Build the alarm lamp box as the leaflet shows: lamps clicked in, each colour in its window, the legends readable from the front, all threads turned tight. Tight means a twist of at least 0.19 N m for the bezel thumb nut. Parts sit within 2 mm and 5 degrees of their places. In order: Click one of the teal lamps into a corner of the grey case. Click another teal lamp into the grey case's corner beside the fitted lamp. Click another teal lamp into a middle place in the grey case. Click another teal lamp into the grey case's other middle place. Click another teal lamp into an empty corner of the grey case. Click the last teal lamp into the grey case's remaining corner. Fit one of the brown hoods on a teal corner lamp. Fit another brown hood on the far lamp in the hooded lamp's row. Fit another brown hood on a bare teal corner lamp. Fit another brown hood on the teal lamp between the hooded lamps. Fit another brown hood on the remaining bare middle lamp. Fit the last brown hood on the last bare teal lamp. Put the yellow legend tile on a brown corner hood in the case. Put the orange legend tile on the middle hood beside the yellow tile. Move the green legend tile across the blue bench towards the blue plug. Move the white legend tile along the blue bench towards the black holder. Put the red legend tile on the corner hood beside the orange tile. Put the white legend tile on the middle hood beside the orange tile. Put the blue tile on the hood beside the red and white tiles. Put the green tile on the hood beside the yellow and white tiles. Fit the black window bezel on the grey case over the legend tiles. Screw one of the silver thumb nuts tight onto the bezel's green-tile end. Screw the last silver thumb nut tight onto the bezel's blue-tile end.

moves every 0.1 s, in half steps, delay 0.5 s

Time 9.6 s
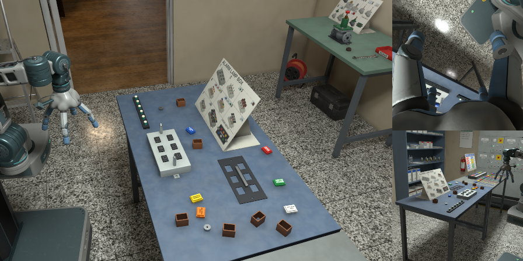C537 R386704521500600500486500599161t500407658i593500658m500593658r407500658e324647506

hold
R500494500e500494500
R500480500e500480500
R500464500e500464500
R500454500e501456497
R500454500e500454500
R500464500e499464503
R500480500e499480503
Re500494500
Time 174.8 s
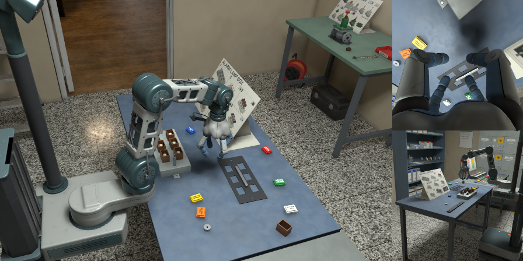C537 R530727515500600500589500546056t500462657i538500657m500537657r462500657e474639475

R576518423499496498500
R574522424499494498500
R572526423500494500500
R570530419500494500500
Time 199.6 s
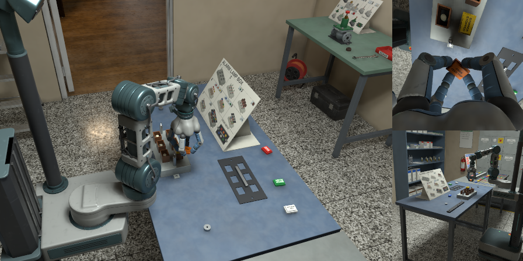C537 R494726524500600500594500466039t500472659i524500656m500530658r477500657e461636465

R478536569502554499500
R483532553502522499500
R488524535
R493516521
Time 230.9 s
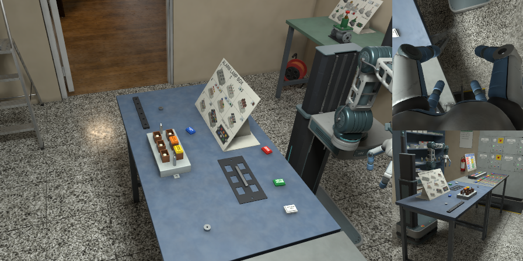C537 R672708470500600500577500437100t500441657i559500657m500559658r441500657e665636542

R455500526500514500500
R431500540500518500500
R416502547500518500500
R410506553500516500500
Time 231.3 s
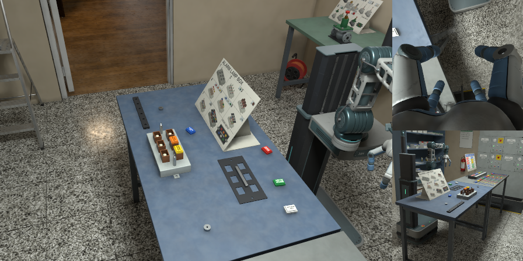C537 R672708470500600500577500437100t500441657i559500657m500559658r441500657e665636542

R408512553500516500500
R409518551503518501500
R411522550503518501500
R413528549500516500500
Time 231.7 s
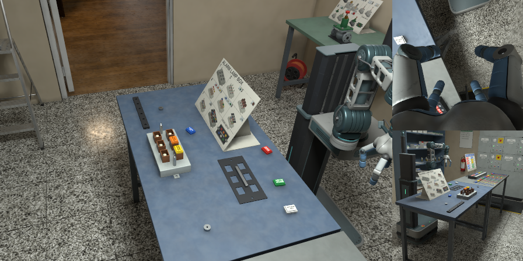C537 R661709476500600499571500429100t500441657i559500657m500559658r441500657e662636549

R415534550500516500500
R419542548501516502500
R420550546501518502500
R423558544501518502500
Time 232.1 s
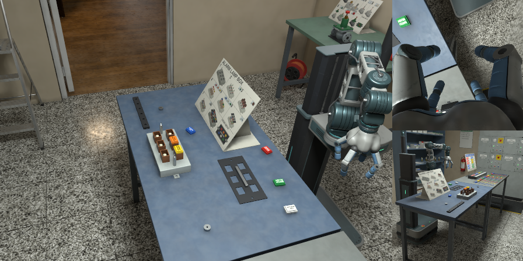C537 R642712487500600500561500421100t500441657i559500657m500559658r441500657e658636557

R427564542501518502500
R432570539501516502500
R436574538498518501500
R441578533498518501500
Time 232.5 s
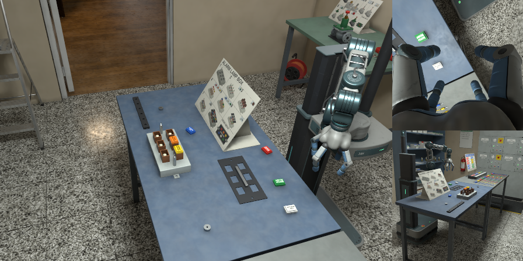C537 R624720497500600500552500414100t500441657i559500657m500559658r441500657e654636559

R446578531499518503500
R459568525501516502500
R469556519501516502500
R478540510499516503500
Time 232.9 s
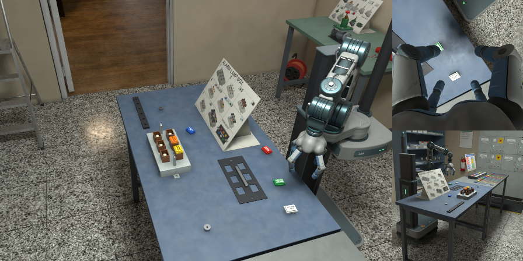C537 R608734505500600501541500409100t500441657i559500657m500559658r441500657e646636555

R487524506499516503500
R495510503500510500500
R498504501500504500500
hold
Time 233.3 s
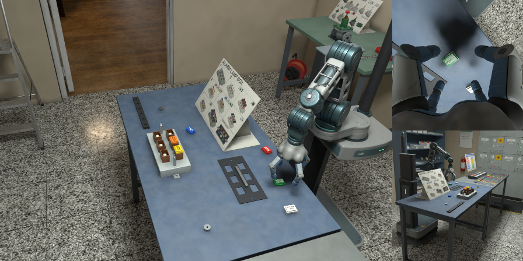C537 R598749511501600501529500404100t500441657i559500657m500559658r441500657e636638549

hold
hold
R499512498t500512500i488500500m500488500r512500500
R496524497500502500500
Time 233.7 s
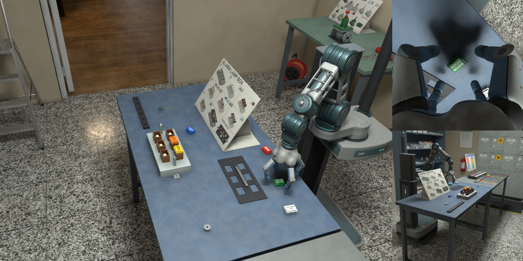C537 R595754513500600500520500402100t500441657i559500657m500559658r441500657e634639548

R496532497t500512500i488500500m500488500r512500500
R499530498t500512500i488500500m500487500r512500500
R500520500t500512500i488500500m500487500r512500500
R500510500t500512500i488500500m500487500r512500500
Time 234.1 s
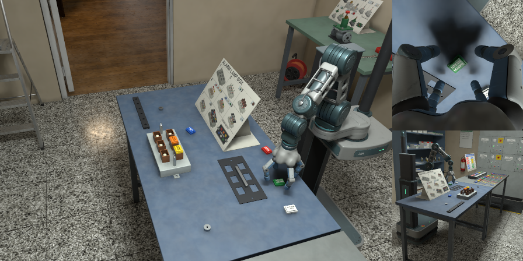C537 R595755513500600500520500402096t500443657i557500658m500558658r442500657e634639547

Rt500512500i488500500m500487500r512500500
Rt500512500i488500500m500487500r512500500
R500500500t500512500i488500500m500487500r512500500
Rt500505500i489500500m500494500r511500500
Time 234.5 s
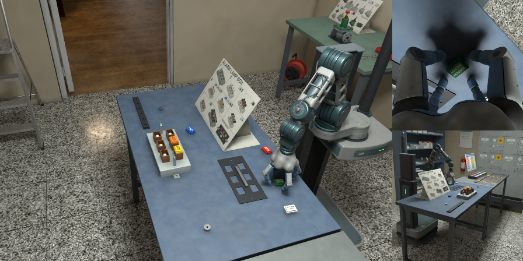C537 R595761512500600500519500402063t500460657i542500658m500542658r458500657e630641544

Rt500505500i500500499m500494499r499500499
R500500500t500502499i493500497m500496498r506500497
R500498500t500505498i488500495m500492496r511500495
R499492498
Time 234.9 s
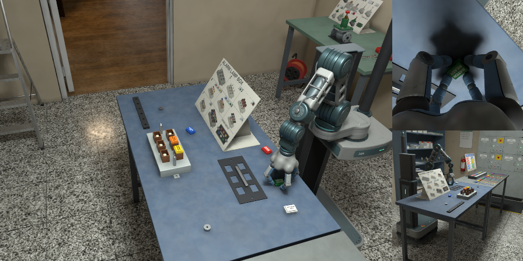C537 R595761512500600500519500402034t500474657i530500658m500527658r470500658e630641544

R494484492i489500496
R483480479t500504498r510500497
R465478455
R447478432
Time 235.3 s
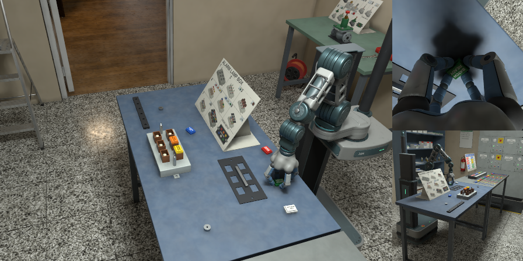C537 R595761512500600500519500402029t500476658i529500658m500523658r470500658e630641544

R435482421
R434488419
R433494417
R435500416
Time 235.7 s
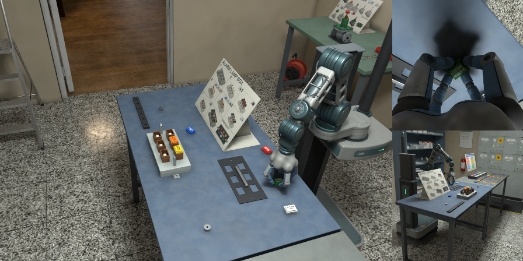C537 R591757507500600500519500402028t500476657i529500658m500523657r471500658e629642542

R433508417
R434514419
R439518425
R445520433
